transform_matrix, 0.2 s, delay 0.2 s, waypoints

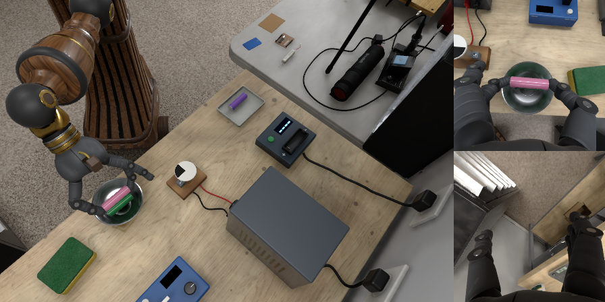R 700 -236 153, 0 0 -100, 0 100 0, 126, tips 0 -75 145, 23 74 147, 0 74 147, -23 74 147. L 739 237 73, 43 43 -79, 71 -71 0, 60, tips 0 40 141, 23 -78 145, 0 -37 143, -23 -78 145. Camera 973 423 706, -47 7 -88, 6 100 6
right matrix: -1.000 -0.001 0.000 0.700 -0.001 1.000 0.000 -0.236 0.000 0.000 -1.000 0.153; gripper: 0.126; thumb: 0.000 -0.075 0.145; index: 0.023 0.074 0.147; middle: 0.000 0.074 0.147; ring: -0.023 0.074 0.147
left matrix: 0.558 0.708 0.434 0.739 0.558 -0.707 0.435 0.237 0.614 0.000 -0.789 0.073; gripper: 0.060; thumb: 0.000 0.040 0.141; index: 0.023 -0.078 0.145; middle: 0.000 -0.037 0.143; ring: -0.023 -0.078 0.145

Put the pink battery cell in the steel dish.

right matrix: -1.000 0.000 0.000 0.700 0.000 1.000 -0.001 -0.236 0.000 -0.001 -1.000 0.154
left matrix: 0.562 0.701 0.439 0.739 0.553 -0.713 0.431 0.237 0.615 0.000 -0.788 0.072; gripper: 0.044; thumb: 0.000 0.031 0.139; middle: 0.000 -0.022 0.140
